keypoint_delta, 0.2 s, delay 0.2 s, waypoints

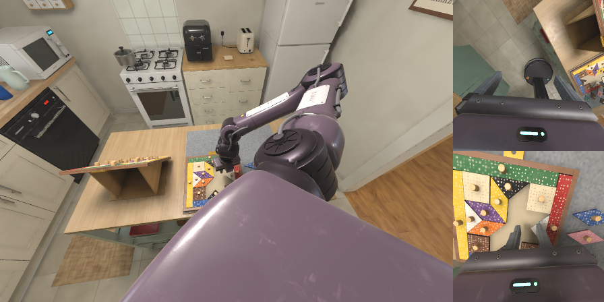R -5 640 378, -6 98 16, 93 0 36, 32. L -503 267 -15, 0 100 0, 54 0 84, 110. Base. Head -57 52. Camera 719, 0 79 61, 100 0 0

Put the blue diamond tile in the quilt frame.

R549502520503500509508500494 L499501500499500501499500501 B500500500
